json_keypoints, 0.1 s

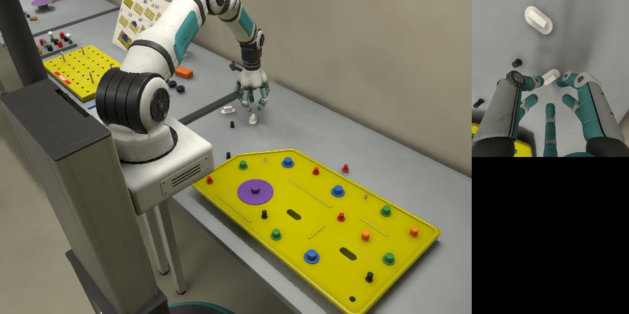R 646 299 38, 0 0 -100, 64 -77 0, 45, tips 0 -31 147, 29 -9 146, 18 25 146, -18 25 147, -30 -10 146. Base. Camera -239 -686 885, 48 60 -64, 75 -66 -6
{"arm": {"points": [646.8, 299.1, 158.0, 625.5, 324.4, 38.1, 667.0, 273.9, 37.9], "thumb": [0.0, -31.0, 146.6], "index": [29.0, -9.2, 146.2], "middle": [17.8, 24.6, 146.1], "ring": [-18.0, 25.0, 146.9], "little": [-29.7, -9.9, 146.2]}, "base": [0.0, 0.0, 0.000]}

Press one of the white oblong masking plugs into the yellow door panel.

{"arm": {"points": [646.7, 299.1, 144.8, 625.2, 324.5, 24.9, 667.0, 273.7, 24.7], "thumb": [0.0, -31.1, 146.6], "index": [28.8, -9.0, 146.2], "middle": [18.0, 24.6, 146.1], "ring": [-17.8, 25.0, 147.0], "little": [-29.8, -10.1, 146.2]}, "base": [0.1, -0.1, 0.000]}
